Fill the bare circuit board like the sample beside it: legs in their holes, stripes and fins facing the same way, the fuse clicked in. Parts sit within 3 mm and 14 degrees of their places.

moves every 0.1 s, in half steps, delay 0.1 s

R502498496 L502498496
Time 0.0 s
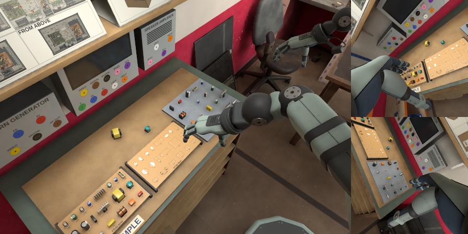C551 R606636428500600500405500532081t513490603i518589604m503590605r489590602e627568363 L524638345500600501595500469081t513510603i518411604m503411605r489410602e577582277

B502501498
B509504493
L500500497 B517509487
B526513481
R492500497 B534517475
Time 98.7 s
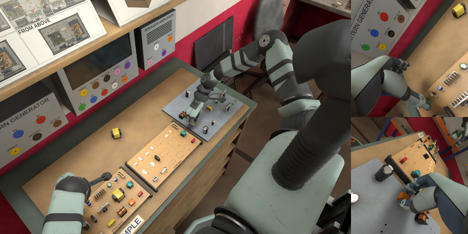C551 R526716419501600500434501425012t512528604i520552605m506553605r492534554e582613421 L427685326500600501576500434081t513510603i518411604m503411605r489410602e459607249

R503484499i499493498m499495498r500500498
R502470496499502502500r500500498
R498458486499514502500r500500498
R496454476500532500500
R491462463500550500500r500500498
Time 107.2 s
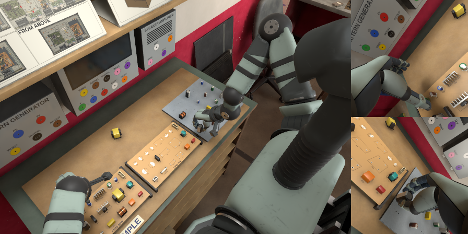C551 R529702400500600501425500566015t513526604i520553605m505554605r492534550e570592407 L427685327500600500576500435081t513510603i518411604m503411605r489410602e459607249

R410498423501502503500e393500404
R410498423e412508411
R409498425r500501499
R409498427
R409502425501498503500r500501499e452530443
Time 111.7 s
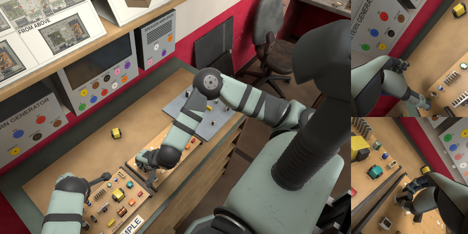C551 R476710359499600502424498565014t512526604i520553605m505554605r492536547e527616376 L427685326500600501576500434081t513510603i518411604m503411605r489410602e459607249

Rt502512497i498494498m501494498
hold
R503500499
R503504499t502514496i499493498
R503508499t502516494m499493497
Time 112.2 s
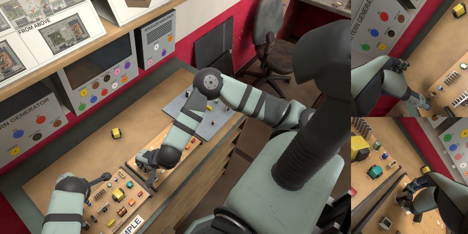C551 R476710359498600502424498565015t513526604i520553605m506554605r492536547e527616376 L427685326500600501576500434081t513510603i518411604m503411605r489410602e459607249

R502498501t503517494i499491498m499492497
R503498499i498491497
hold
hold
hold
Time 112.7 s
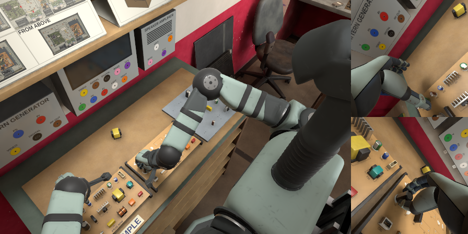C551 R476710359499600502424498565015t513526604i519553605m505553605r492536547e527616376 L427685326500600501576500435081t513510603i518411604m503411605r489410602e459607249

hold
Rt501515495i499492497m500493497
R502496501t500507498i500496499m500497499
Rt500499500i500500501m500501500
Ri500501500
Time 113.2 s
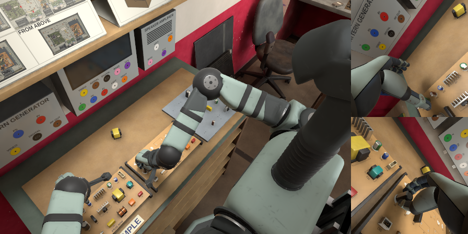C551 R476710359498600502424498565016t513526604i520554605m505554605r492536547e527616376 L427685326500600501576500434081t513510603i518411604m503411605r489410602e459607249

R504498500
Rt500499500i499501499m500501500
R502494501t500498500i499502500m500502500
R502490501t500494500i499506500m500506500r500499501
R503480499t500492500i500508500m500508500r500499504
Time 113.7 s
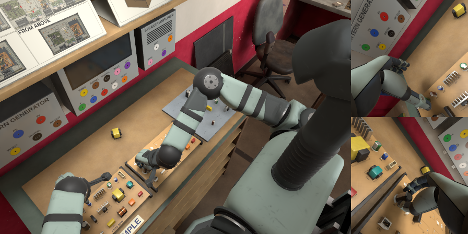C551 R476709359498600502424498565021t513523604i519556605m505556605r492536547e527616376 L427685326500600501576500435081t513510603i518411604m503411605r489410602e459607249

R505472503i501506500r500498505
R515476520r500499505
R527482542r500499504
R538488569r500500503
R547494587m501500500
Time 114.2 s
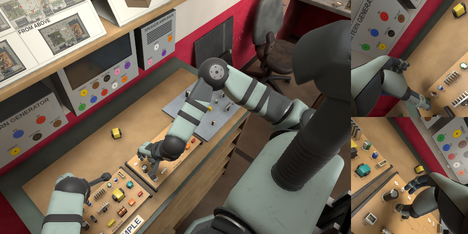C551 R480704365498600502424498565035t513516604i520563605m505564605r492534554e531611380 L427685326500600501576500434081t513510603i518411604m503411605r489410602e459607249

R552498599e560490587
R556498600498502499500e569496587
R557500603e581498586
R557498603
R556498605
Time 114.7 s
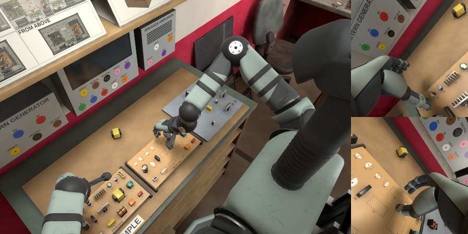C551 R494704392499600501424499565035t513515604i520563605m506564605r492534555e548608402 L427685326500600501576500434081t513510603i518411604m503411605r489410602e459607249

R556500605498500499500
R555500602
R554504599501502498500
R551510593e584522534
R542516578500500500500
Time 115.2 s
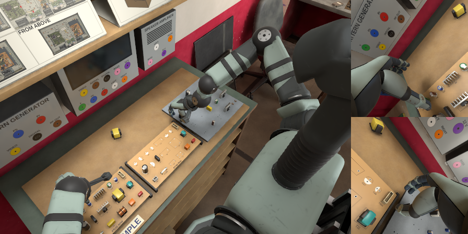C551 R509705420500600501425500566035t513515604i520563605m506564605r492534555e575609418 L427685326500600501576500434081t513510603i518411604m503411605r489410602e459607249

R530522552
R517524530500500500500
R507516512
hold
hold
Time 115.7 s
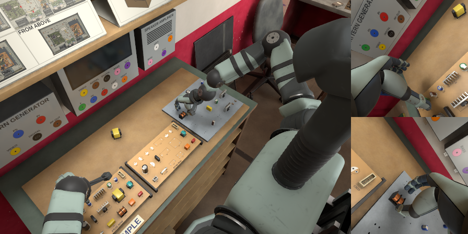C551 R515710431501600500425501566035t513515604i520563605m506564605r492534555e585614422 L427685327500600500576500435081t513510603i518411604m503411605r489410602e459607249

hold
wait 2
R499498497
R500498496
hold
hold
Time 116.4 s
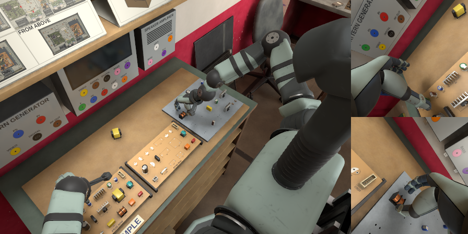C551 R514710430501600500425500566035t513515604i520563605m506564605r492534555e585614422 L427685327500600501576500434081t513510603i518411604m503411605r489410602e459607249

hold
R500508500t500503500i500497500m500497500
R500518500t500506500i500493500m500493500
R503520499t500510500i500490500m500490500
R503518499i500495500
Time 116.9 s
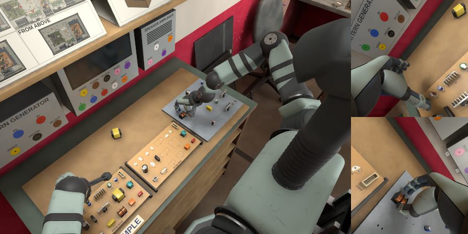C551 R514712430501600500425500566027t513519604i520559605m506559605r492534555e584615422 L427685326500600501576500435081t513510603i518411604m503411605r489410602e459607249

R501514498t500504499m500498499
R503508499t500507498i499496499m499497499r500500498
R503504499t500511497i499493498m499495498
Rr500500498
Rr500500498
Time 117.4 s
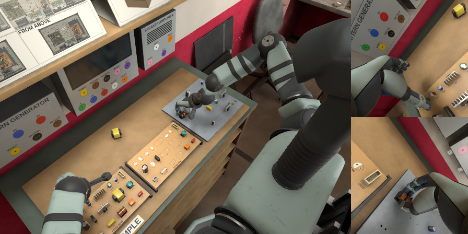C551 R514715430501600500425500566016t513525604i520554605m505554604r492534553e583617422 L427685326500600501576500434081t513510603i518411604m503411605r489410602e459607249

R503498499t501510497r500500498
R503486499r500500498
R501470498r500500498
R500456487
R500450467i499494498r500500498
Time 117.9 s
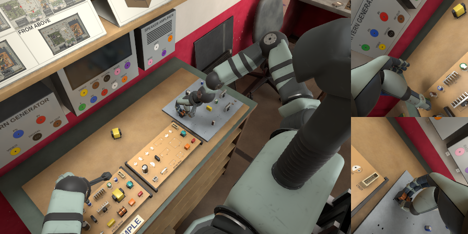C551 R514711430501600500425500566016t512526604i520554605m505554604r492534550e584615422 L427685327500600500576500434081t513510603i518411604m503411605r489410602e459607249

R497456437
R495468409e458474482
R495482391502500501500r500501498
R496492385
R496500380
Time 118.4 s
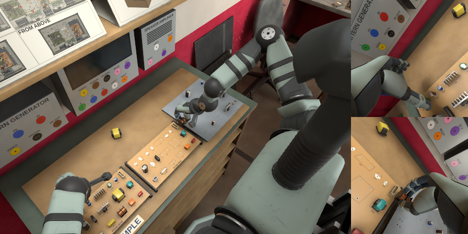C551 R512702405499600501425499566016t512526604i519554605m505554604r492535548e571605415 L427685327500600500576500435081t513510603i518411604m503411605r489410602e459607249

R495506382501500503500
R495514395r500501499
R498520412
R499528442500502500500
R502530468
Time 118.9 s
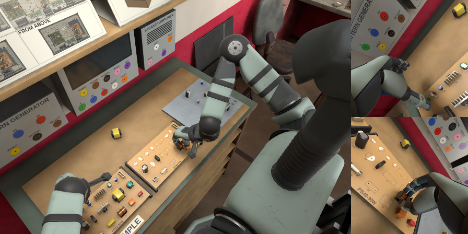C551 R510705380498600502424497565016t512526604i519554605m505554604r492536546e546604398 L427685326500600501576500435081t513510603i518411604m503411605r489410602e459607249

R502518487e482524491
Re496514503
hold
hold
R503500499
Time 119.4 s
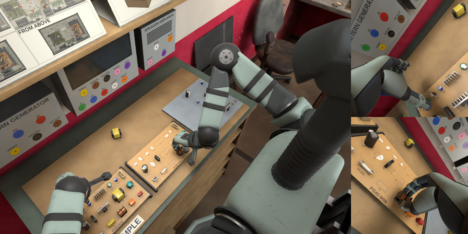C551 R510709378498600502425497566016t512526604i519554605m505554604r492536546e540608394 L427685327500600501576500434081t513510603i518411604m503411605r489410602e459607249

R503502499
R503504499499498502500
R503504499
R504504502
R504504502
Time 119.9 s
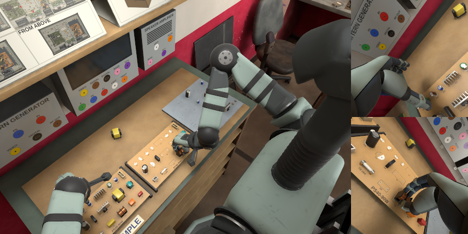C551 R510710378497600501424497565016t512526604i519554605m505554604r492536546e540609394 L427685326500600501576500435081t513510603i518411604m503411605r489410602e459607249

R503504499
R503502499
R502502501
hold
R504500497
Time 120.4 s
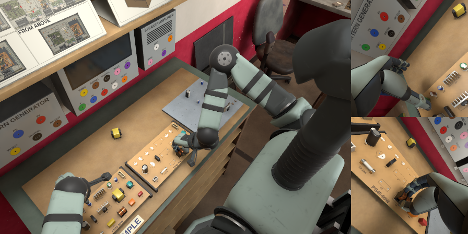C551 R510711378497600501424497565016t512525604i519554605m505554604r492536546e539610394 L427685326500600501576500434081t513510603i518411604m503411605r489410602e459607249

R505500498
R504500500
R504500502
R502502501
R503504499
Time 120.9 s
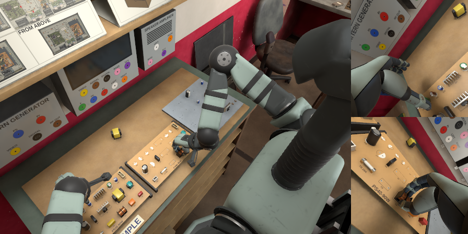C551 R510711378497600501424497565016t512525604i519554605m505554604r492536546e539610394 L427685326500600501576500435081t513510603i518411604m503411605r489410602e459607249

R503504499
hold
R503500499
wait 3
Rt501508498i500495499m500496499
R503498499t500503500i500498500m500499500
Rt500499500i500501500m500501500
